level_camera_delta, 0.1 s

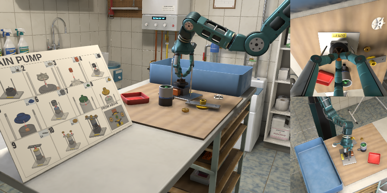R 170 259 1233, 0 100 0, 32 0 -95, 7, tips 0 -10 150, 10 6 152, -12 7 152. Base. Camera 371, 1 29 96, 100 -2 0

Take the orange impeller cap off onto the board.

R500497500500500500493t500513492i479490486m523487485 B500500500
